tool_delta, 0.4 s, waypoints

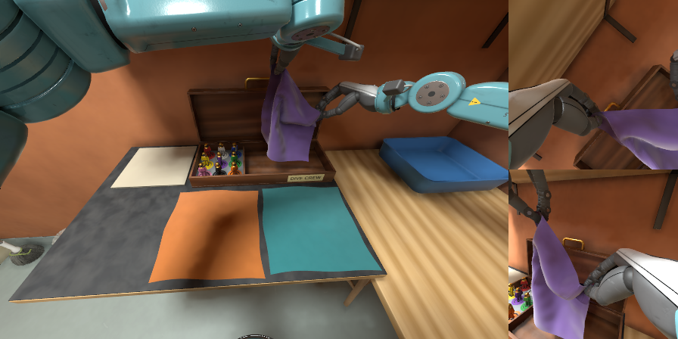R 181 210 449, -66 73 15, -12 -31 94, 0, tips 15 43 122, 22 53 124, 4 54 124. L 54 96 445, -13 83 53, -7 53 -84, 0, tips 16 -44 122, 21 -55 124, 4 -55 124. Base. Head -3 43. Camera 429, 0 68 73, 100 0 0

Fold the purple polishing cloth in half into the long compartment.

R500500500500500500543t501473502i500522501m500521502 Lt501492497i499508497m500502499 B500500500 E500499
